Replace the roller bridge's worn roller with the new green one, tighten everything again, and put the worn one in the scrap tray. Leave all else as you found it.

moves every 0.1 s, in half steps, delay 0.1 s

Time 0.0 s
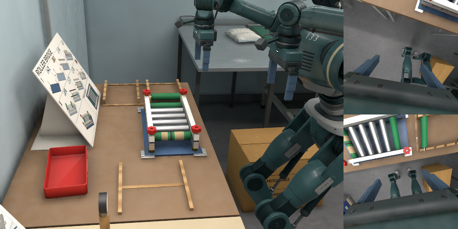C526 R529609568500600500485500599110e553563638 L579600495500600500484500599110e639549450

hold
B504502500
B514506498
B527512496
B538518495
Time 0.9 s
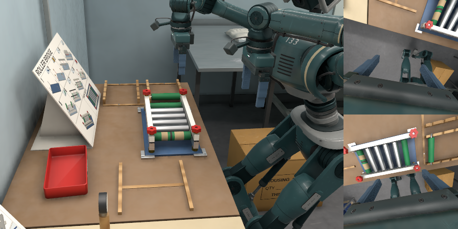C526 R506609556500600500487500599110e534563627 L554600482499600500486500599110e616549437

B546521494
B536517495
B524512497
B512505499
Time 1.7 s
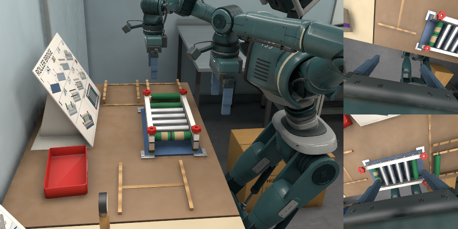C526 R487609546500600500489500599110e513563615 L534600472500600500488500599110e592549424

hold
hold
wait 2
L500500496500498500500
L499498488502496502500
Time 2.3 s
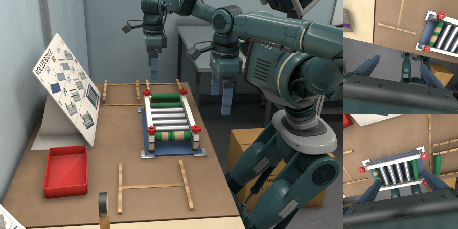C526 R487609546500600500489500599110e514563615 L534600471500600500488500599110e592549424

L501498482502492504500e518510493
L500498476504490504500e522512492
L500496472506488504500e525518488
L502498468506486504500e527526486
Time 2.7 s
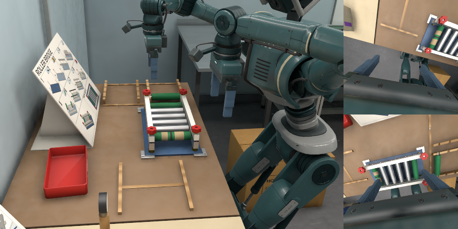C526 R487609546500600500489500599110e513563615 L534600468497600502483498598110e595552422

L501500464506486504500e529532484
L501502462508484503500e529538482
L503506462512484503500e529544482
L501510464514484505500e527552482
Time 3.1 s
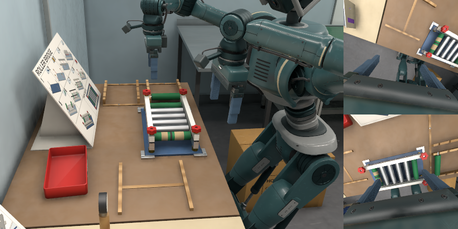C526 R487609546500600500489500599110e514563615 L534600460494600508472491596110e602559418

L500514468514486503500e519552485
L498520474514488503500e515558485
L496524478516490503500e509568485
L493526486516494501500e497566488
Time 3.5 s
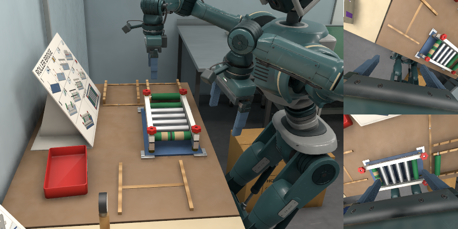C526 R487609546500600500489500599110e513563615 L535603453490598518462479590110e606571415

L486530497516498499500e483566489
L480532507516500499500e473566494
Re500500500 L477530516514504499500e464562497
L472528526512508497500e454558497
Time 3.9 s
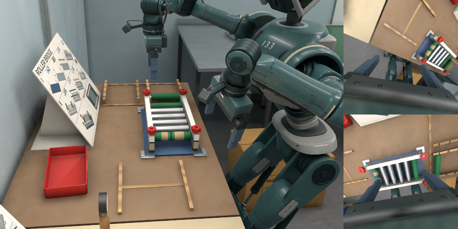C526 R487609546500600500489500599110e514563615 L532609452489595531460467586110e603586412

L466522534510512497500e438550504
L465518541506514498500e432542509
L465514547502516498500e429530513
L464510553498520500500e427518515
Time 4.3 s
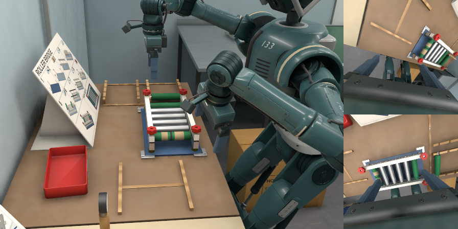C526 R487609546500600500489500599110e513563615 L525615459494592538467462586110e591598413

L466506555494520500500e423504519
L468500552490520501500e427500521
L469496550488520501500e428490525
L473494548486518501500e432478527
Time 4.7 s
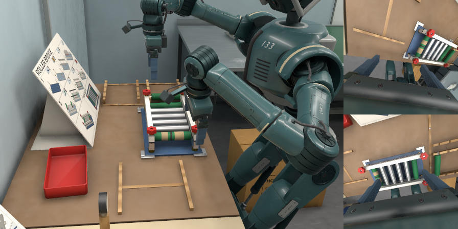C526 R487609546500600500489500599110e513563615 L517616470500594535480466592110e574600417

L475492542482518501500e438472526
L479490538480516503500e446468526
L480488533480514503500e450466528
L484488529482512503500e458464525
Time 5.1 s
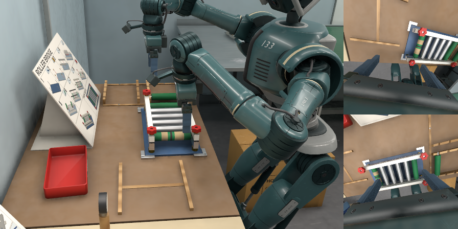C526 R487609546500600500489500599110e513563615 L511614480503598522493478597110e560594423

L486488523482510505500e466468524
L487488519484508505500e471470522
L489490515486506503500e477468520
L493492511488504503500e483476515
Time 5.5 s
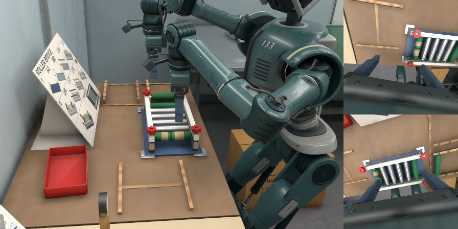C526 R487609546500600500489500599110e513563615 L508612485502600508502492600110e551587428

L494494506490504503500e489484511
L496496504
L498498502498502500500
hold
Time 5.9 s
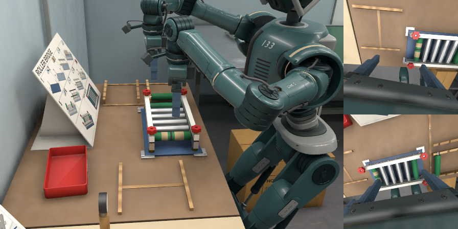C526 R487609546500600500489500599110e513563615 L506610487500600501505499600110e549583431

hold
R500504504500520500460 L487516509500502500460e496492504
R499508508500542500460 L469532518500506500460e487490513
R495510512500562500460 L454546527500512500460e479484522
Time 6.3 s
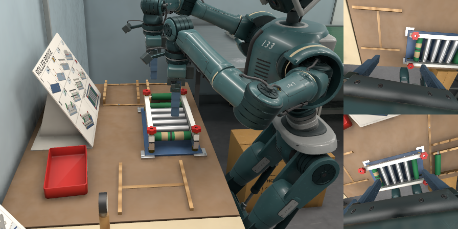C526 R487609546500600500495500600106e514563615 L505612488500600500506500600110e548582432

R495512514500576500460 L444556534500514502460e470496530
R495514516500584500464 L444558534500514502460
R495514518500586500500 L450554530500512502500
R495514518500588500500 L462540523500510502500
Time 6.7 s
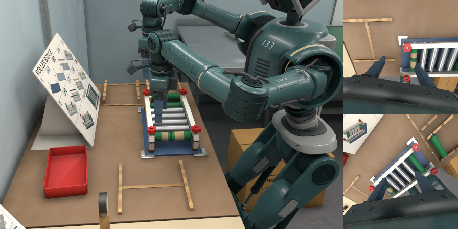C526 R486612549500600501548500588070e514562618 L494623494500600500515500599074e541582438

R497514516500588500500 L475526516500506500500
R497514516500588500500 L488512507
R495514516500588500500e509490513
R495514516500588500500e509488513 L500500500
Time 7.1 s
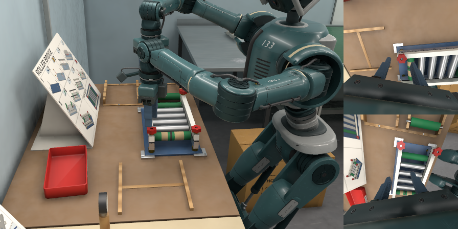C526 R485615553500600501592500539052e515562621 L488629498500600500520500598052e537585443

R495512516500588500500e507492512
R495514516500586500500e507492512
R495514518500588500500
R495514516500588500500
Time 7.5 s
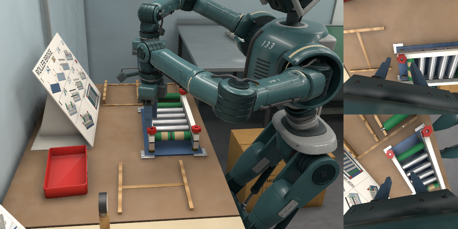C526 R484618557500600501596500474052e517560624 L488629498500600500520500598052e538585442

R495514516500588500500
R495514516500588500500
R497514518500588500500
R495514516500588500500e509488507
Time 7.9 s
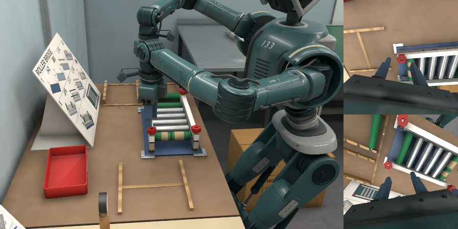C526 R483621561500600500559500419052e518559626 L488629498500600500520500598052e538585442

R495514516500588500500e508486505
R495514516500588500500e508488505
R495514518500588500500
R495514518500588500500
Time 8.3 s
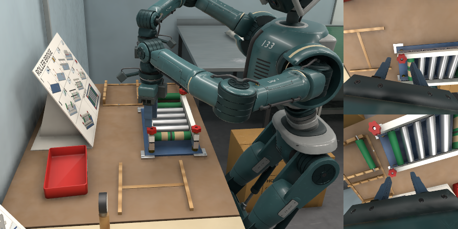C526 R482624564500600500495500400052e520556628 L488629498500600500520500598052e538585442

R495514516500588500500
R495514516500588500500
R495514516500586500500
R497512516500580500500
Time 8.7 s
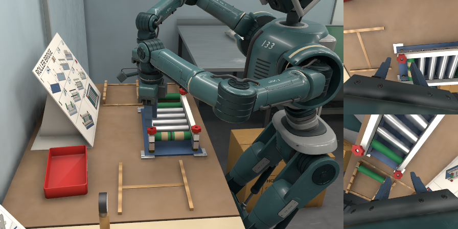C526 R481628568500600500434500425052e521555629 L488629498500600500520500598052e538585442

R497510514500570500500e506488498
R497508510500552500500e504488496
R498506506500534500500
R500504502500516500500
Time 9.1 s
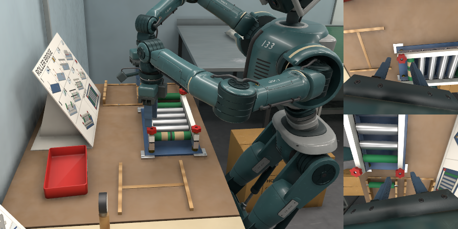C526 R480630571500600500405500468052e522552629 L488629498500600500520500598052e538585442

hold
R500500500
R500500500500500500500
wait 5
R500514502500516500492 L500510500500512500491
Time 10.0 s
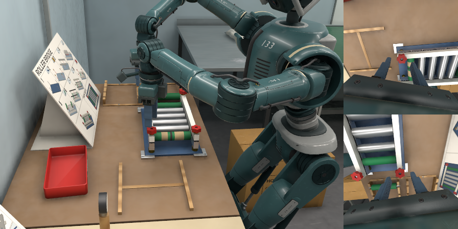C526 R480631572500600500403500475052e522552629 L488629498500600500520500598052e538585442

R500530502500532500500 L500520502500524500500
R502538500500536500500 L500528502500532500500
R502534500500536500500 L502530504500536500500
R502526500500528500500 L502528504500534500500
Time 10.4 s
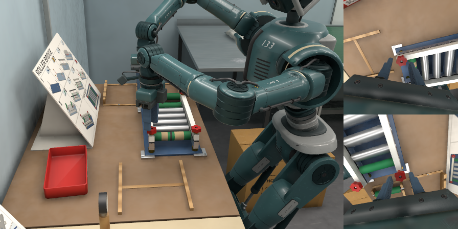C526 R481637572500600500400500497044e522553628 L488634498500600500538500592043e537586442

R502518500500518498500 L502522502500528502500
R500510500500510498500 L502516502500520500500
L500512500500512500500
L498506500500506500500
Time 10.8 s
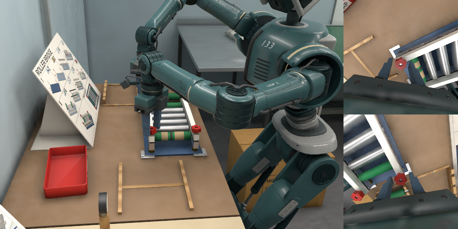C526 R481640572501600500400501509044e521554627 L488638499500600500555500583043e538589442

hold
hold
R500500500500476502480 L500500500500478500481
R500500500500450500500 L500500500500452500500
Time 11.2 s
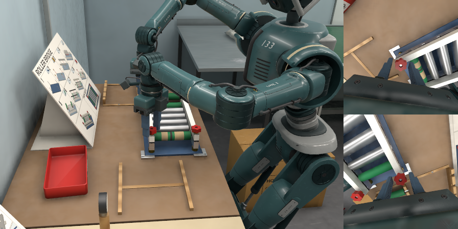C526 R481640572500600500400500507042e521554627 L488639499500600500555500584042e538589442

R500500500500426500500e493530521 L500500500500424500500
R498500502500406500500 L500500500500402500500
R498500502500396500500 L500500500500392500500
R498500502500396502500 L500500500500392500500e500494498
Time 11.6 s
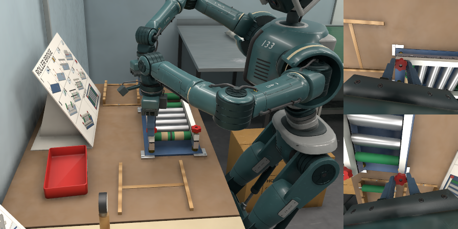C526 R481640572501600500414501448030e519559630 L488639499500600500496500600030e538590442

R498500502500394502490 L500500500500392500490
R498500502500394502500 L500500500500390500500
R498500500500394502500 L500500500500390500500
R498500500500396502500 L500500500498392500500
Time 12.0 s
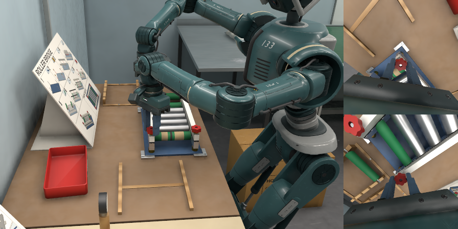C526 R481640572500600500478501403030e518563632 L488639499500600500423500564030e538589442

R498500500500394502500 L500498500498392500500
R498500500500394500506e500508506 L500498500500392500506
R498500500500394500500 L500500500500390500500
R498500500500394502500 L500500500500390500500
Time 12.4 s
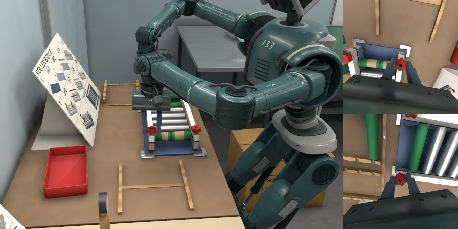C526 R481640572500600501555500416031e518566634 L488639499500600500401500488030e538589442

R498500500500394500500 L500500500500390500500e498494500
R498500500500394500500 L500500500500392500500
R498500500498394500500 L500500500500392498500
R498500500498394500500e500508504 L500500500500390498500
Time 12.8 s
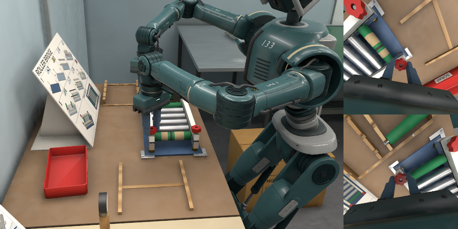C526 R481640572500600501598500482031e517569635 L488639499500600500442500419031e538589442

R498500500500394502500 L500500500500390500500
R500500500500394502500 L500500500500390500500
R500500500500394502500 L500500500500392500500
R500500500500394500500e500504502 L500500500500392500500e500494500
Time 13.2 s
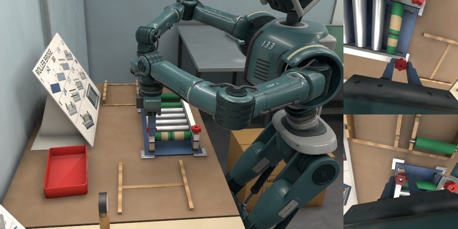C526 R481640572500600500581500558031e517572636 L488639499500600500521500402031e538589442

R500500500500394500500 L500500500500392500500
R500500500500394500500 L500500500500390500500
R500500500500394500500 L500500500500390500500
R500500500500396500500 L500500500500392500500
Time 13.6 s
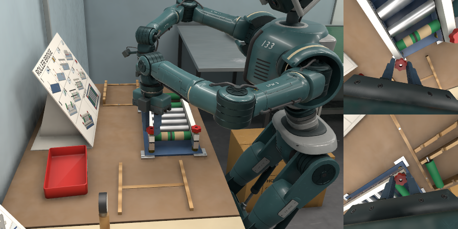C526 R481640572500600500515500599031e517574636 L488639499500600500586500450031e538589442

R500500502500394500500e500504502 L500500500500392500500
R500500502500402500500 L500500500500398498500
R500500502500438500500 L500500500500436498500
L500500500500478500500
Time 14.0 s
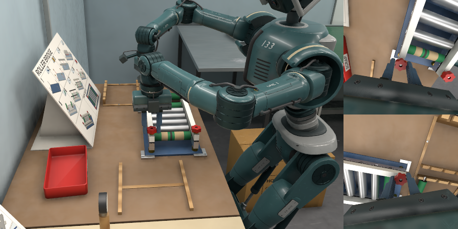C526 R481640572500600500444500583031e517575636 L488639499500600500597500523031e538589442

hold
R500500502500500500500
hold
R500500502500504500510 L500500500500504500510
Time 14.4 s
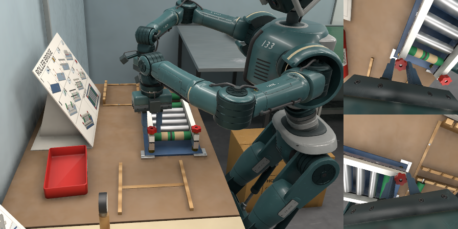C526 R481640572500600500441500581031e517576636 L488639499500600500596500527031e538589442

R500500502500524500508 L500500500500524500508
R500500500498548500500 L500500500500546500500
R500500498500574500500 L500500500500574500500
R500500500500596500500e502486498 L500500500500596500500
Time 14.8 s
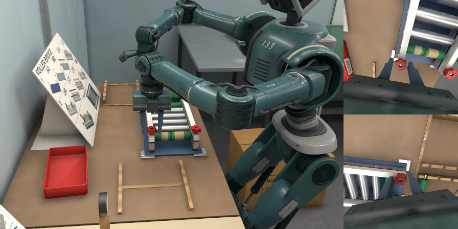C526 R481640572500600500463501593039e517576637 L488639499500600500600500502039e538589442

R500500500500606500500 L500500500500606500500
R500498498500608500500 L500498502500608500500
R500500498500608500500 L500498502500608500500e500496500
R500500500500606500500 L500500500500606500500
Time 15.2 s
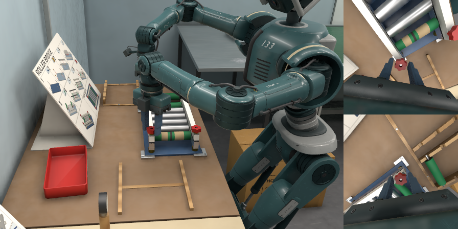C526 R481640572500600500541500591039e517573636 L488638499500600500571500430039e538589442

R500500500500606500500 L500500500500608500500
R500500500500606500500e502486496 L500500500500608500500
R500500500498608500500 L500500500502608500500
R500500500498608500500 L500500500502606500500
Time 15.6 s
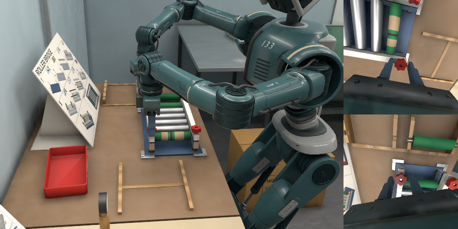C526 R481640572500600500594500533039e517571635 L488638499500600500497500400039e537589442

R500500500500608500500 L500500500500606500500
R500500500500606500500e502484494 L500500500500606500500
R500500500500608500500 L500500500500608500500
R500500500500608498500 L500500500500608500500e502496498
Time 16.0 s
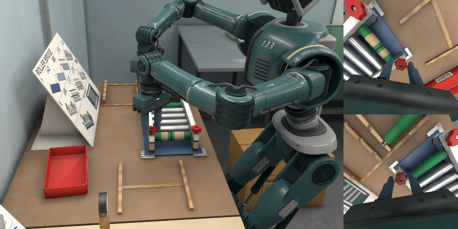C526 R481640572500600500588500453039e518569635 L488638499501600500425500433039e537589442

R500500500500606500500 L500500500500608500500
R500500500500608500500 L500500500502608500500
R500498498500608500500e504484494 L500500500502608500500
R500500500500606500500 L500500500500606500500
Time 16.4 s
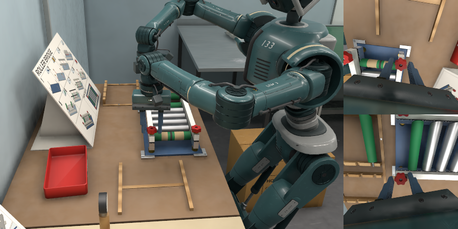C526 R481640572500600500526500404039e518566634 L488638499500600500400500509039e537589442

R500500500500608500500 L500500500500608500500
R500500500500606500500 L500500500500606500500
R500500500500606500500e503480492 L500500500500606500500e502494498
R500500500500608500500 L500500500500608500500
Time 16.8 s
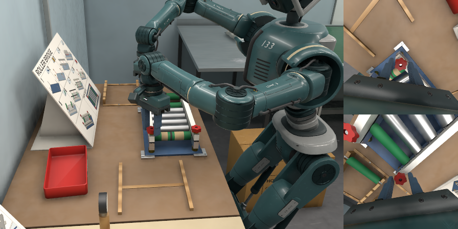C526 R481640572500600500448500415039e518563632 L488638499500600500438500579039e537590442

R500500500500608500500 L498500500500608500500
R500500500498606500500 L500500500500606500500
R500498500498606500500e505478488 L500500500500606500500
R500500500500596498489 L500500500500596500489
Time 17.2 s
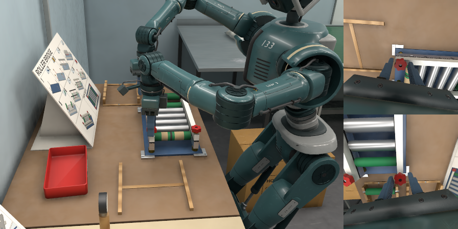C526 R481640572500600500402500479039e519559631 L488638499500600500515500599039e538589442

R500500500500540500500 L500500498500540500500
R500500500500476500500 L500500500500476500500
R498500500500432500500 L500500500500432500500
R498500500500408500500 L500500500500410500500
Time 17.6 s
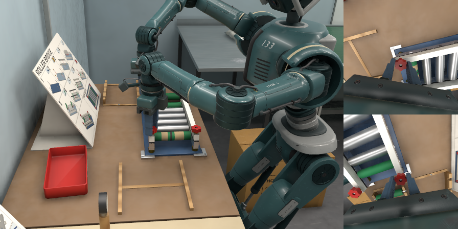C526 R481640572501600500400501493030e520557629 L488638499499600500529500596030e538589442

R498500500500398500496 L500500500500402500496
R498500500500396502500 L500500500500400500500e498494500
R498500500500396502500 L500500500500400500500
R498500500500396502500 L500500500500400500500
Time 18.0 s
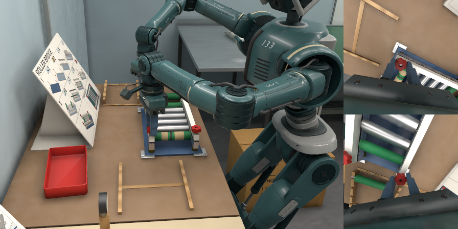C526 R481640572501600500440501420030e519562632 L488638499500600500448500585030e538589442

R498500500500398502500e498512504 L500500500500400500500
R496500500500398502500 L500500500500400500500
R496500500500398502500 L500500500500400500500
R496500500500398502500 L500500500500402500500
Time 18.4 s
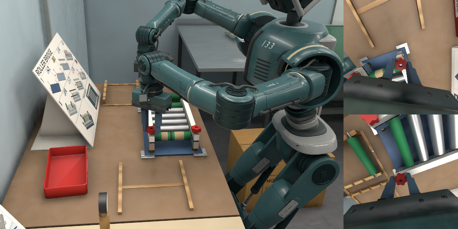C526 R481640572500600501503501400030e518564633 L488638499500600500406500535030e537589442

R496500500500398500500 L500500500500400500500e498494500
R496500500500398500500 L500500500500400500500
R496500498498398502500 L500500500500402500500
R498500498498398502500e500508504 L500500500500400500500
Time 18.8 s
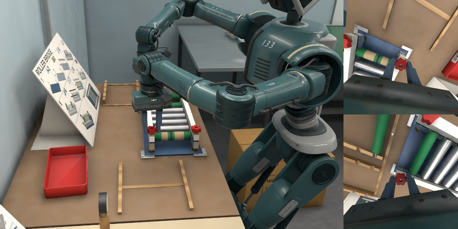C526 R481640572500600501572500431030e518568634 L488638499500600500408500461030e537589442

R498500498498398500500 L500500500500400500500
R498500498500396500500 L500500500500400500500
R498500498500398500500 L500500500500400500500
R498500498498398500500e500508504 L500500500500400500500
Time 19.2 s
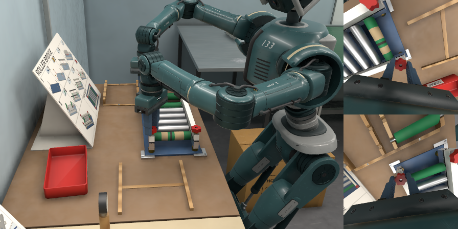C526 R481640572500600501600500501030e517570635 L488638499500600500460500409030e538589442

R498500498498396500500 L500500500500400500500e498494500
R498500498500398502500 L500500500500402500500
R498500498500398502500 L500500500500402500500
R500500498500398500500 L500500500500400500500
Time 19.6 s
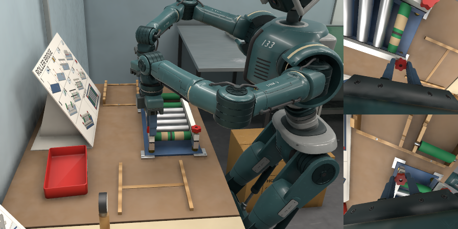C526 R481640572500600500570500571030e517572636 L488638499500600500534500406030e538589442

R500500500498398500500 L500500500500400500500
R500500500498398500500 L500500500500400500500
R500500500500398500500e500504500 L500500500500400500500
R500500500500398500500e500500498 L500500500500400500500e500494500
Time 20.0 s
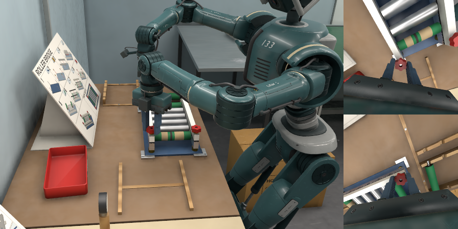C526 R481640572500600500501500600030e517575636 L488638499500600500589500455030e538589442

R500500500500398500500 L500500500500400500500
R500500500500406500500 L500500500500408500500
R500500500500442500500 L500500500500442500500
R500500500500480500500
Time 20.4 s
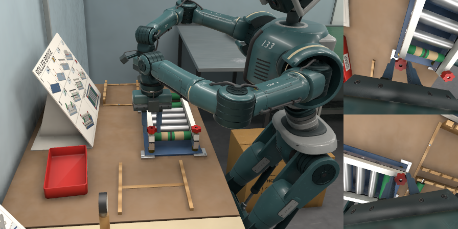C526 R481640572500600500435500576030e517576636 L488638499500600500597500522030e538588442

hold
hold
R500500502500522500510 L500500500500522500510
R500500502500548500509 L500500500500548500509
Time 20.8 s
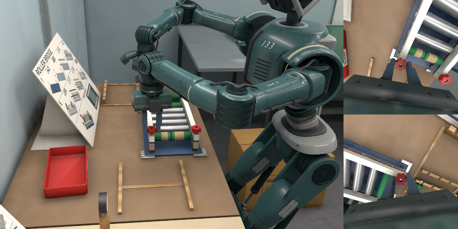C526 R481640572500600500434500575030e517576636 L488638499500600500597500524030e538588442

R500500500500576500500 L500500500500576500500
R500500500500596500500e502490500 L500500500500596500500
R500500500500606500500 L500500500500606500500
R500500500500606500500 L500500500500608500500
